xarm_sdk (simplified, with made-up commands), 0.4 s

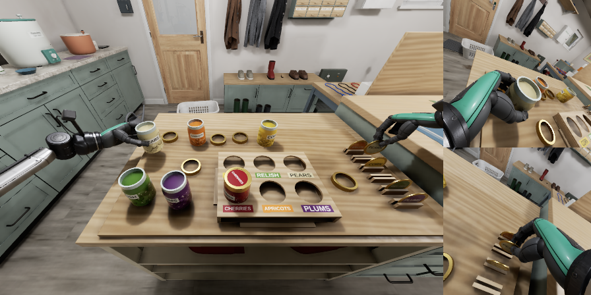R 574 -547 111, 1 17 -99, 100 0 1, 0, tips 16 37 124, 23 53 125, 7 52 125, -9 40 58, -21 40 53. L 607 266 106, 6 -93 -36, -100 -6 -1, 65, tips 14 -8 125, 20 -88 125, 3 -88 125, -13 -87 122, -28 -84 109. Base. Head 0 30. Camera 180 0 434, 75 0 -67, 0 -100 0
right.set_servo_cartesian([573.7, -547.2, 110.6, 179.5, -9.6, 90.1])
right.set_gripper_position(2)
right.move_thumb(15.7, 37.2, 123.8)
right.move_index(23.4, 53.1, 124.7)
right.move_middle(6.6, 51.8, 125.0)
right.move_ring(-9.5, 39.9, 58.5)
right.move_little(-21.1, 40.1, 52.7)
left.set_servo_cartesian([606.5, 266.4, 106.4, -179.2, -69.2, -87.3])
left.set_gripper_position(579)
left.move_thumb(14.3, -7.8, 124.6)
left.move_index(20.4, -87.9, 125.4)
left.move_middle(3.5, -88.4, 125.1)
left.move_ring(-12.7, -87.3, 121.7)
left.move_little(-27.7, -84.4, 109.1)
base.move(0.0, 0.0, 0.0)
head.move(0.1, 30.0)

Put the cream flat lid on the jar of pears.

right.set_servo_cartesian([562.9, -488.9, 179.1, 187.9, -14.4, 77.3])
right.set_gripper_position(0)
right.move_thumb(16.4, 46.6, 120.3)
right.move_index(22.4, 48.2, 122.7)
right.move_middle(6.0, 46.1, 122.2)
right.move_ring(-10.5, 41.4, 57.0)
right.move_little(-21.0, 40.8, 51.8)
left.set_servo_cartesian([596.1, 230.2, 187.0, -179.0, -69.2, -87.5])
left.set_gripper_position(450)
left.move_thumb(17.6, -39.8, 119.6)
left.move_index(20.1, -70.8, 124.5)
left.move_middle(3.9, -78.3, 124.1)
left.move_ring(-11.8, -82.1, 121.7)
left.move_little(-27.8, -84.5, 109.1)
base.move(-0.1, 0.0, 0.0)
